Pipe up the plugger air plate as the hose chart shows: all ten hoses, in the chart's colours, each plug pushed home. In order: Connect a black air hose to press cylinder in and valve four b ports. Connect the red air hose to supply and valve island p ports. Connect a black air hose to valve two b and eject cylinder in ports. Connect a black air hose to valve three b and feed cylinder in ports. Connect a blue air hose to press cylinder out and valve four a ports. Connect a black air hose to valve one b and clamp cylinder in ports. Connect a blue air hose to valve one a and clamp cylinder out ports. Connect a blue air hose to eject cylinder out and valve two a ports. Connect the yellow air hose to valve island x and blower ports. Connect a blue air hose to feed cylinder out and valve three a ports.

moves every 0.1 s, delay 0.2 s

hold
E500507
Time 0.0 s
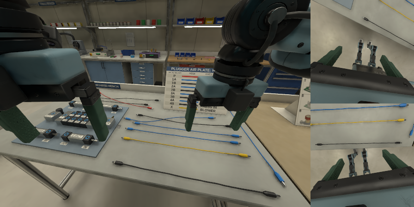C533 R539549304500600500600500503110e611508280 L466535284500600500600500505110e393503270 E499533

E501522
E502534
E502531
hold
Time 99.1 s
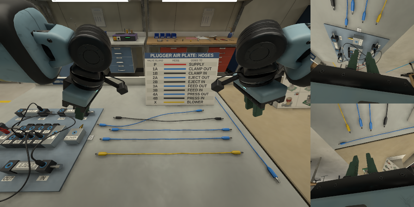C541 R582559316550587501497500600023e620511276 L443560312450587499503501400023e400506280 E499541

hold
hold
R498507501500500498500 L501507501500500502500
R497516502500500495500e490497507 L504515502500500506500e514497507
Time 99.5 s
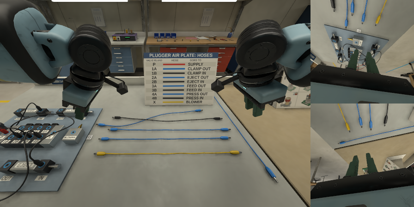C541 R582559316550587501497501600023e621511276 L443561312450587499503500400023e401505280 E499541

R496528503500500490500e482495514 L506527504500500510500e526497512
R494537504501500487500e475502522 L507536506500500513500e533505519
R491544505501500485500e467505528 L508543507499500515500e541510522
R491546506500500484500e459506530 L509545507499499515500e548512522
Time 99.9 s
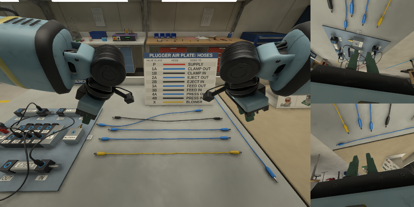C541 R580568317559581502497501600023e616510280 L445569313441580499503501400023e407505283 E499541

R492544505500500484500e459513530 L509543506500499515500e547519520
R492540504501500486500e462522527 L509539506500500514500
R493531503501500490500e473520519 L507530505500501511500
R495520502500500494500 L504519503500500507500
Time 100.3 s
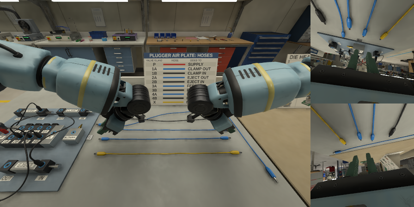C541 R577587319577564502497501600023e600514292 L449588316424564497504500400023e426511293 E499541

R498509500500500497500 L502509500
hold
L500500500
hold
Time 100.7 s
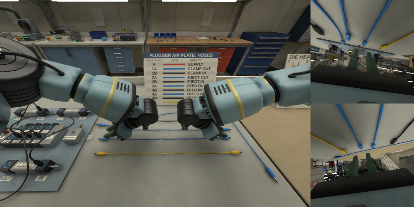C541 R575595319582557502497500600023e591521298 L450596317418557497504500400023e436519297 E499541

hold
hold
R503504500 L497503500500501500500
R507508500 L493508499
R510513500 L490513499
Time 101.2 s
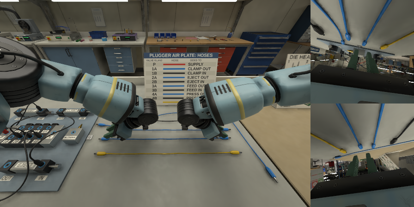C541 R575595320582557502497500600023e591521298 L450596317418558497503500400023e435519297 E499541

R511516500 L489515499500501500500
R509516500 L492516499
R505513500 L496514499
R502510500 L499510500
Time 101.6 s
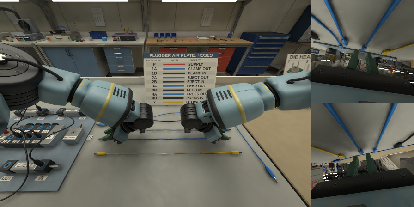C541 R579601319582557502497501600023e593524298 L446601316418557498502500400023e433522298 E499541

R501507500 L500507500
R500503500
hold
hold
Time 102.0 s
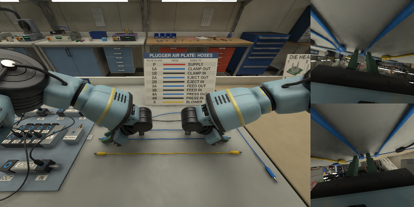C541 R580604320582557502497500600023e594527299 L445605317418557499502500400023e433525299 E499541

R500503500500500500477 L500503500500500499477
hold
hold
hold
hold
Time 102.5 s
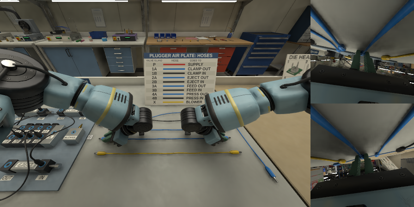C541 R580604320583556502497500600012e593527299 L445605317418557499502501400012e433525299 E499541

hold
R500498501500499503500 L500499501499500498500
R500492501500499505500 L500493501500500496500
R498482501500500507500 L500482501500500493500
R494475501499500510500e514480488 L500474500500500490500e479475490
R488470503499500513500e513478487 L497471502500500487500
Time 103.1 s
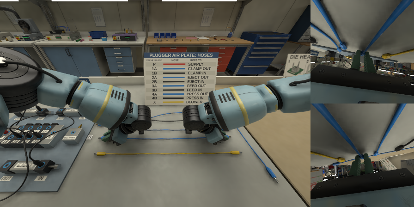C541 R580602319580560503496500600012e595525297 L445602316420561499502500400012e431523298 E499541

R481468507500500515500e511481488 L494470506500500485500
R473468510499500517500e507483490 L491469509500500483500
R468468511499500518500 L490469511501500482500
R466468512500500519500 L489469511500499481500
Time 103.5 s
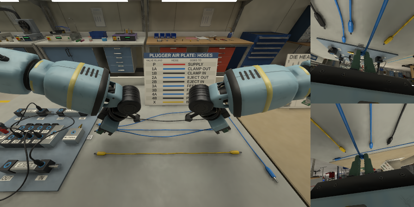C541 R573589322565576502496500600012e601517292 L444590318435576499502500400012e419513292 E499541

R466468512500500519500 L489469511500499481500
R466468512499500519500 L489469511500500481500
R465468512499500519500 L490468511501500481500e469497477
R465468512500500519500 L489469511501500481500e473499479
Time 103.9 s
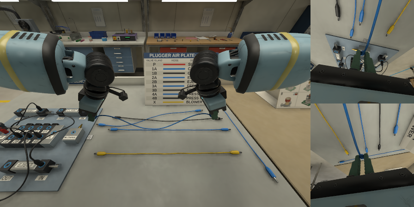C541 R559574327542591501496500600012e602512290 L439576323459591499503500400012e401508282 E499541

R464469513500500519500 L489470512500500481500e476503482
R460475515500500519500 L488475513500500481500e479507485
R456482516499500519500 L486482515500499481500e481510487
R452488517499499519500 L483488516501499481500
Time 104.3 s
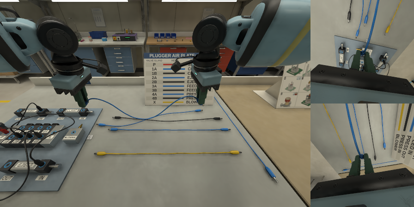C541 R543561332514599500496500600012e600509290 L434563328487599500503500400012e389509273 E499541

R449493519500500519500e480507511 L482492518501500481500
R448495519500500519500e479509511 L481495518500500481500
R448494519500500520500e478512512 L481494518500500481500
R449495519500500520500e477516513 L481494518501500481500
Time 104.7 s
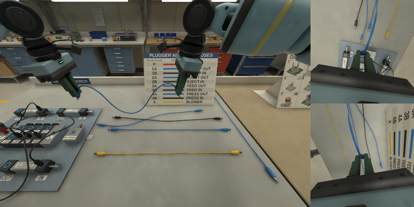C541 R521556340486599499496501600012e592512294 L426557335515599501504501400012e381514268 E499541

R449494519500500519500e476514510 L481493518501499482500
R451494518500500519500 L482493517501499482500
R455495517500500517500 L483494515501500483500
R466496513500500513500 L487496512500500487500
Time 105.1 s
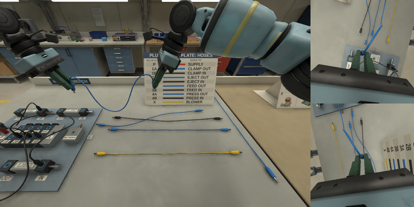C541 R499553347458591498495500600012e581517299 L417555343542591502505500400012e378520267 E499541

R478497509500501509500 L492497508500500492500
R490499504
hold
L500500500
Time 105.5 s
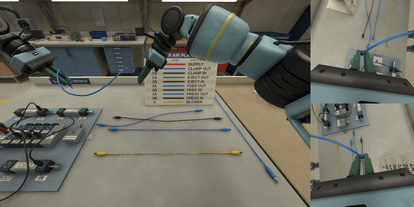C541 R486551352443582497496500600012e572523302 L412553347557582503505500400012e379524270 E499541

hold
hold
hold
B500500501
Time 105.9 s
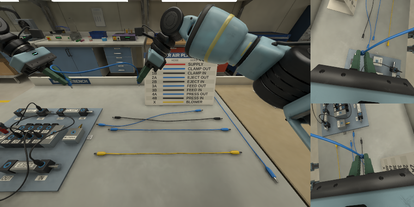C541 R485551352443582497496500600012e571523302 L412553347557582503505500400012e379524270 E499541

B501503509
B503508522
L498500500500500499500 B505514536
B506520549
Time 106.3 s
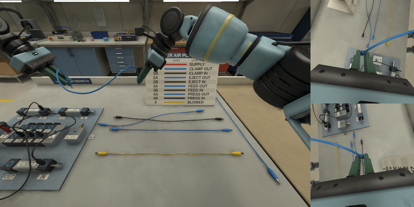C541 R485551352443582497496500600012e572523302 L412553347557582503505500400012e379524271 E499541

B507524560
B507527567
B508528571
R500499500 B508528571
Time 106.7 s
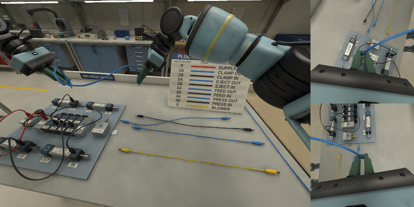C541 R485551352443582497495500600012e575523300 L412553347557582503505500400012e382524272 E499541

B508527569
B507525564
B506522556
B505518545
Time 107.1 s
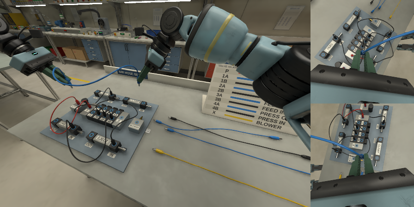C541 R485551352443582497496500600012e575523300 L412553347558582503505500400012e382524272 E499541

B504513532
R502500500500500501500 B502507518
hold
hold
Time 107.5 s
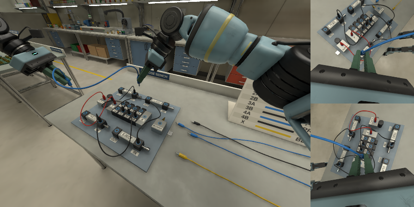C541 R485551352443582497496500600012e573523301 L413553347558582503505500400012e380524271 E499541

hold
hold
hold
hold
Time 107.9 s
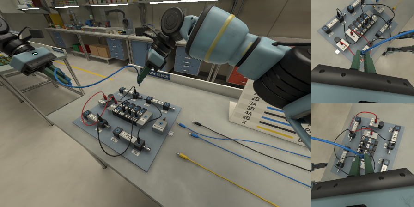C541 R485551352443582497496500600012e571523302 L412553347557582503505500400012e378524270 E499541

hold
R500507500 L500507500
R499517501 L499517501
R498530502 L499530502
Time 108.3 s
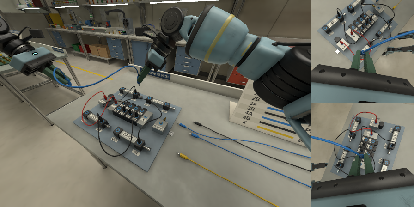C541 R485551352443582497496500600012e571523302 L412553347557582503505500400012e379524270 E499541

R498539502 L499539502
R499543501e505520503 L498543502e495515497
R499541501e502518503 L498541502500499500500e497513498
R499536501e502518502 L499536501
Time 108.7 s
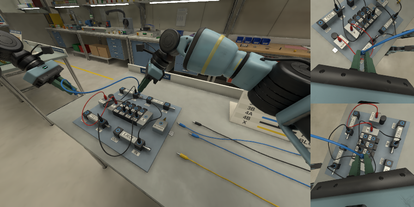C541 R485566353443582497495500600012e573530303 L412567348557582503504500400012e377530269 E499541

R500531501e502515501 L500531500
R500521501 L500521500
R500514500 L500514500
R500507499 L500507500
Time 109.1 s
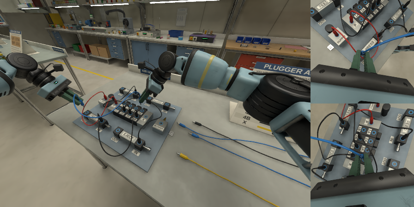C541 R484581353443582497495500600012e574537304 L412582348557582503505500400012e376535269 E499541

hold
hold
hold
hold
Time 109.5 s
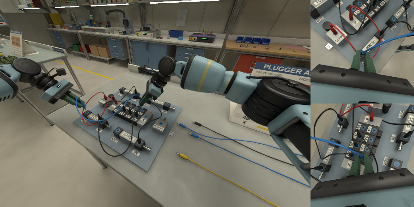C541 R484583353443582497495500600012e574539304 L412585348557582503505500400012e375536269 E499541

R501502500 L504500500
R502504500 L509501499
R502507500 L511505498
R501507499 L509509499
